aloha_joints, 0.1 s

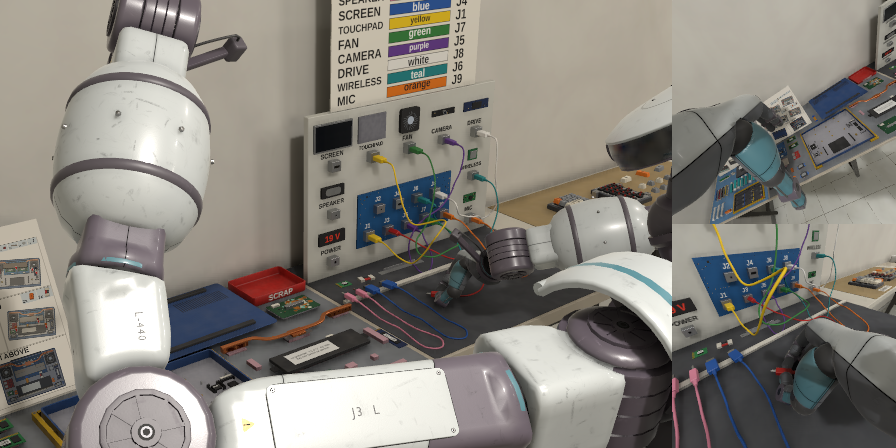R joints 102 59 -91 103 25 -60 132, 852 -333 0, 46 32 -83, 60 -80 2, 0, tips 24 45 133, 27 70 136, 9 56 79. L joints 129 77 -55 110 86 -98 30, 609 461 482, 0 0 -100, -100 0 0, 119, tips 21 14 152, 30 -130 154, 6 -130 154. Torso joints 379. Base. Camera -397 959 887, 72 -58 -38, -63 -78 1
[2.254, 1.350, -0.964, 1.917, 1.507, -1.709, 0.530, 1.00, 0.021, 0.014, 0.152, 0.030, -0.130, 0.154, 0.006, -0.130, 0.154, 1.784, 1.027, -1.590, 1.792, 0.434, -1.049, 2.296, 0.00, 0.024, 0.045, 0.133, 0.027, 0.070, 0.136, 0.009, 0.056, 0.079, 0.379, 0.000, 0.000, 0.000]

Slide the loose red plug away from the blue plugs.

[2.254, 1.350, -0.965, 1.917, 1.506, -1.709, 0.530, 1.00, 0.021, 0.014, 0.152, 0.030, -0.130, 0.154, 0.006, -0.130, 0.154, 1.785, 1.025, -1.591, 1.790, 0.437, -1.049, 2.293, 0.03, 0.024, 0.040, 0.133, 0.026, 0.077, 0.135, 0.009, 0.054, 0.088, 0.379, 0.000, 0.000, 0.000]
